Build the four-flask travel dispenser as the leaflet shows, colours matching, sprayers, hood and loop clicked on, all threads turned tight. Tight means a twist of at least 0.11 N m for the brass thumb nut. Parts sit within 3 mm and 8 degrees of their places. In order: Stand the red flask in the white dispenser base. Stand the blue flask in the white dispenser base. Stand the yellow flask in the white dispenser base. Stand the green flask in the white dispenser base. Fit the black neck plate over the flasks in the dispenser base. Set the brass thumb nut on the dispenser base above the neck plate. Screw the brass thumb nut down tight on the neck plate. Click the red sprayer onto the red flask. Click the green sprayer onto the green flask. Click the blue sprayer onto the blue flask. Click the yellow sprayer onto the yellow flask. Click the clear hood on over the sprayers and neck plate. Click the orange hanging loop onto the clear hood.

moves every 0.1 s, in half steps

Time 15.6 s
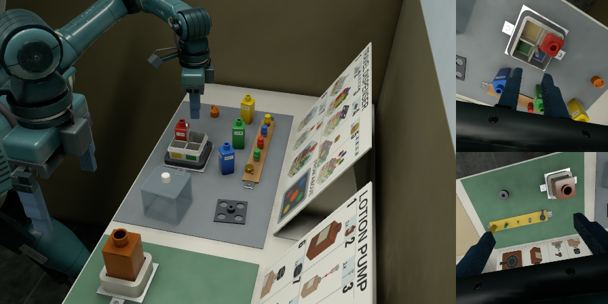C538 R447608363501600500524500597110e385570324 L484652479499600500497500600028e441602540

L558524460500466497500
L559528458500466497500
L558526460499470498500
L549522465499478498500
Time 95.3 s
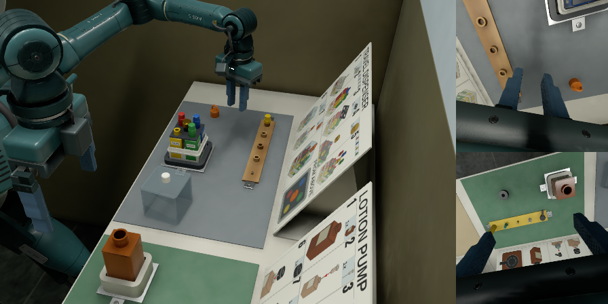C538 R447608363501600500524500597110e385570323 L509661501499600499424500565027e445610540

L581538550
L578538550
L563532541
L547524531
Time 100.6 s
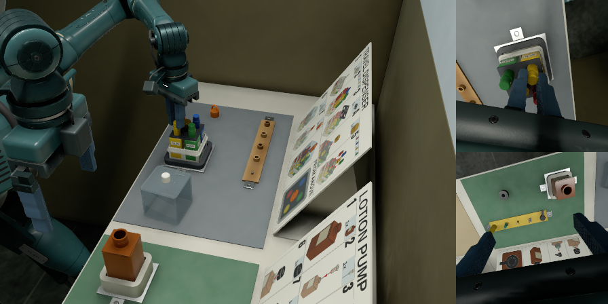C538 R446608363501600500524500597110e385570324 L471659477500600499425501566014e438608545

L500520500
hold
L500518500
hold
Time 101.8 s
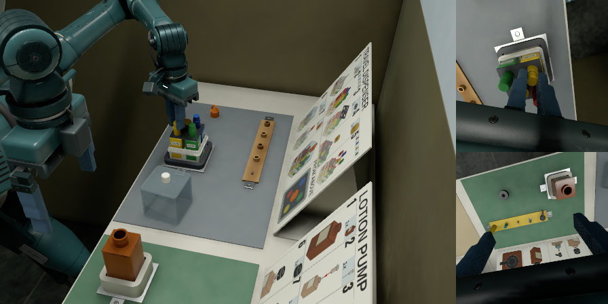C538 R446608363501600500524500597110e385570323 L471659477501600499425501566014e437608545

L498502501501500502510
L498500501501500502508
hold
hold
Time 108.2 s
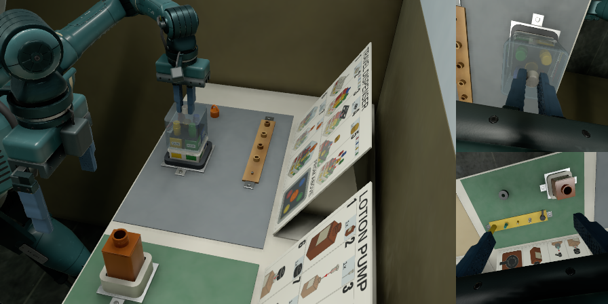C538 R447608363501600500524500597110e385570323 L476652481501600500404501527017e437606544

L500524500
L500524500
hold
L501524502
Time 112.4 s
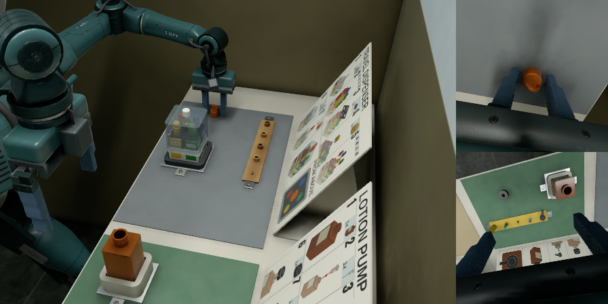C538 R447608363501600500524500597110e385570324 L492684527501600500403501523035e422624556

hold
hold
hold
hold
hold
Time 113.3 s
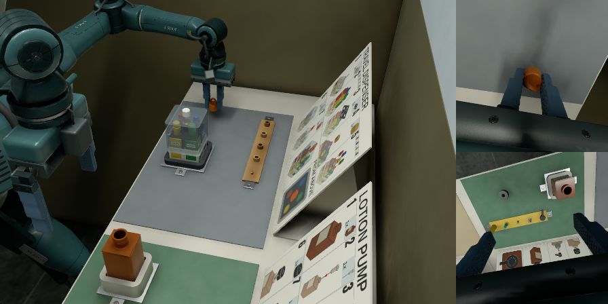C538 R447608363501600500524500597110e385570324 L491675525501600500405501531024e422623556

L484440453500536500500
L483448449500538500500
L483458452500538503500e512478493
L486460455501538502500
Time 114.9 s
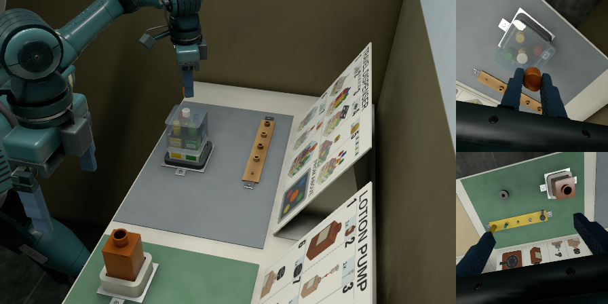C538 R447608363501600500524500597110e385570324 L478640484500600500487500599024e436604545

L488492463498516501500
L494498484498508501500
hold
hold
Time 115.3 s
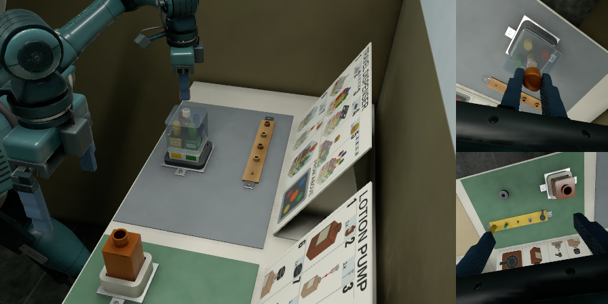C538 R447608363501600500524500597110e385570323 L476640480500600500492500600024e438602543

L500500500
L500508500
L500524500500498500500
L501532502
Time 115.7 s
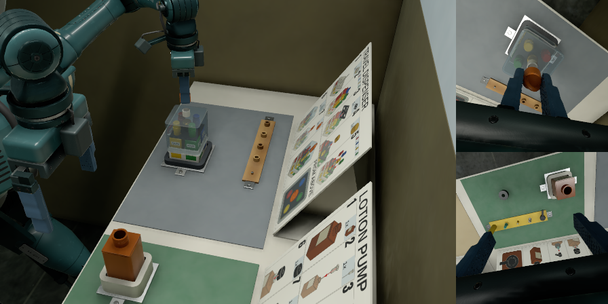C538 R447608363501600500524500597110e385570323 L477643480500600500491500600024e438603543

L498532501500498500500
L500526500
L500522500
L500524500
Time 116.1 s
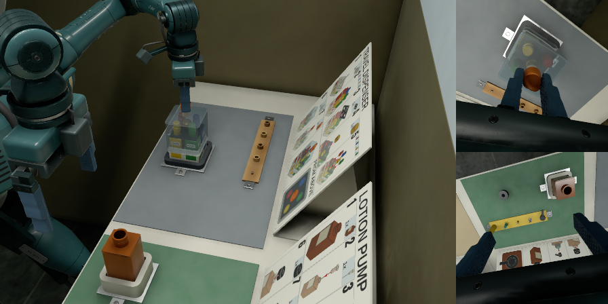C538 R447608363501600500524500597110e385570323 L476649480500600500490500600024e438605544

L500526500
L500526500
L500524500
L500520500
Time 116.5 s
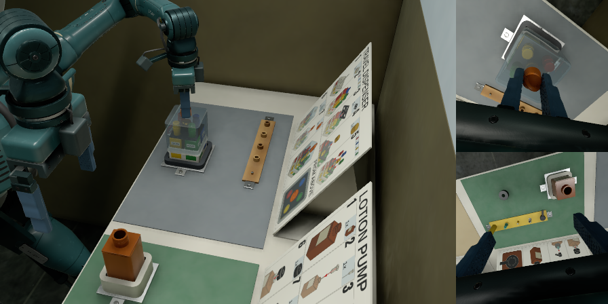C538 R446608363501600500524500597110e385570323 L476652480501600500490500600024e438607544

hold
L501520502
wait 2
L500510500
L500502500501500502510
L500500500500500500508
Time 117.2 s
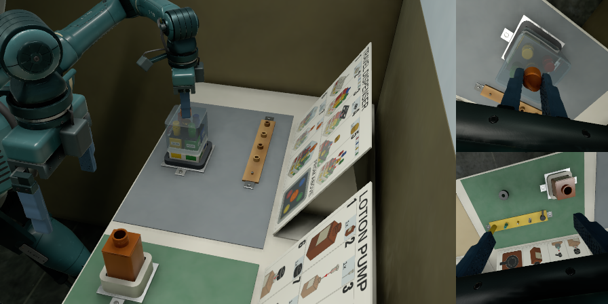C538 R447608363501600500524500597110e385570323 L476652480500600500490500600027e438607544

L500498500
hold
L500494500500500500538
L500474500
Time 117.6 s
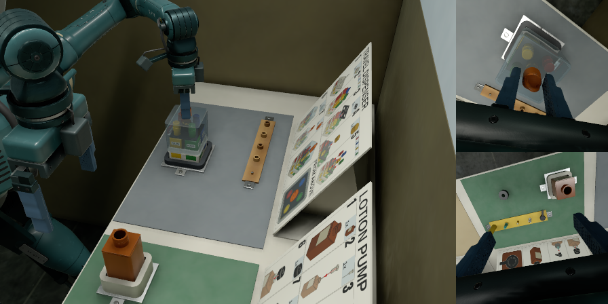C538 R447608363501600500524500597110e385570324 L476652481500600500490500600036e438607544

L500448500e499478493
L494420502e495466491
L483404504e491464492
L454410510
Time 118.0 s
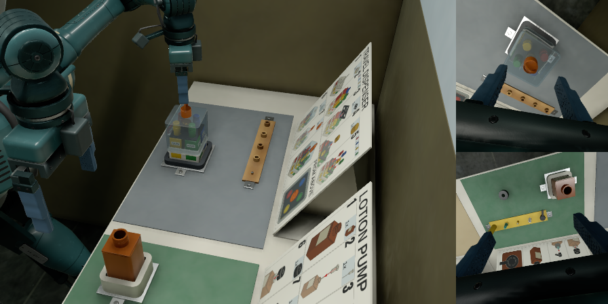C538 R447608363501600500524500597110e385570323 L475636481501600499490501600070e436601543

L430428516
L427452519
L440472516501500502500
L467488507
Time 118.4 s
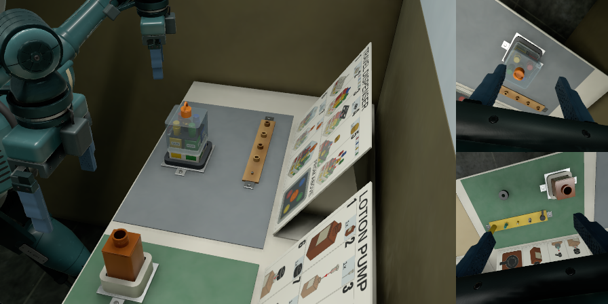C538 R447608363501600500524500597110e385570323 L461625484501600499491501600070e431601546

L488498502
hold
hold
hold
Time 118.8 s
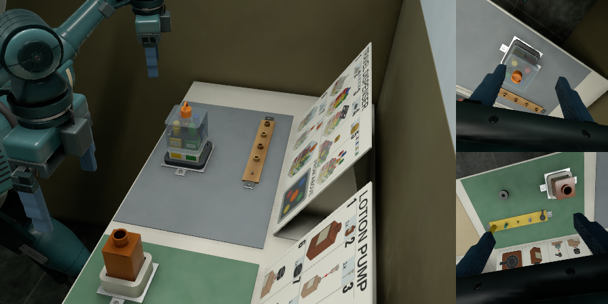C538 R447608363501600500524500597110e385570323 L459624484500600500490500600070e431601547

hold
hold
hold
hold
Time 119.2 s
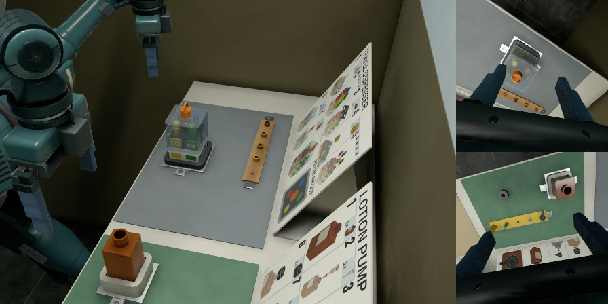C538 R447608363501600500524500597110e385570323 L459624484500600500490500600070e431601547

done
